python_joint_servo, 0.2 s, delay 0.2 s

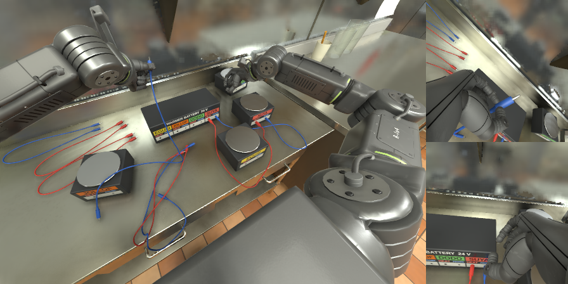R joints 57 79 -51 104 77 -48 56, 560 -357 211, 21 50 -84, 94 -34 3, 10, tips 15 24 90, 15 56 91, 6 37 63, -8 34 55, -18 33 50. L joints 94 18 -78 98 54 -69 162, 580 -108 339, 36 -87 -34, -68 -49 54, 1, tips 15 -28 91, 15 -47 92, 6 -37 54, -8 -36 48, -18 -35 44. Torso joints 789. Base. Head -30 51. Camera 119 -41 553, 54 -32 -78, -51 -86 0
right.servo_j([0.989, 1.374, -0.898, 1.819, 1.348, -0.843, 0.984])
right.gripper.move(0.010)
right.move_thumb(0.015, 0.024, 0.090)
right.move_index(0.015, 0.056, 0.091)
right.move_middle(0.006, 0.037, 0.063)
right.move_ring(-0.008, 0.034, 0.055)
right.move_little(-0.018, 0.033, 0.050)
left.servo_j([1.644, 0.306, -1.360, 1.713, 0.934, -1.209, 2.820])
left.gripper.move(0.001)
left.move_thumb(0.015, -0.028, 0.091)
left.move_index(0.015, -0.047, 0.092)
left.move_middle(0.006, -0.037, 0.054)
left.move_ring(-0.008, -0.036, 0.048)
left.move_little(-0.018, -0.035, 0.044)
torso.move(0.789)
base.move(0.000, 0.000, 0.000)
head.move(-0.530, 0.894)

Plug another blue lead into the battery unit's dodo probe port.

right.servo_j([0.991, 1.374, -0.897, 1.818, 1.350, -0.846, 0.983])
right.move_little(-0.018, 0.033, 0.051)
left.servo_j([1.546, 0.288, -1.505, 1.675, 0.894, -1.263, 2.856])
left.gripper.move(0.000)
left.move_thumb(0.015, -0.033, 0.089)
left.move_index(0.016, -0.042, 0.090)
left.move_middle(0.006, -0.037, 0.055)
left.move_little(-0.018, -0.035, 0.043)
torso.move(0.787)
